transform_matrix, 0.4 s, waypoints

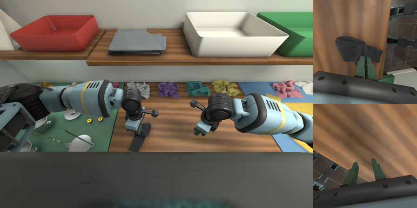R 353 -209 865, 0 1 -100, 77 -64 0, 36. L 350 88 860, -19 0 -98, -95 24 18, 4. Base. Head 0 54. Camera 156 0 1362, 58 0 -81, 0 -100 0
right matrix: 0.640 0.768 0.001 0.353 0.768 -0.640 0.006 -0.209 0.006 -0.003 -1.000 0.865; gripper: 0.036
left matrix: -0.238 -0.952 -0.192 0.350 -0.970 0.243 -0.005 0.088 0.051 0.185 -0.981 0.860; gripper: 0.004
base: 0.000 0.000 0.000
head: 0.002 0.949

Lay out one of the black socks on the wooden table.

right matrix: 0.637 0.770 -0.002 0.353 0.770 -0.637 0.005 -0.209 0.003 -0.004 -1.000 0.865
left matrix: -0.221 -0.954 -0.202 0.368 -0.974 0.228 -0.007 0.084 0.053 0.195 -0.979 0.863; gripper: 0.006
head: 0.001 0.948
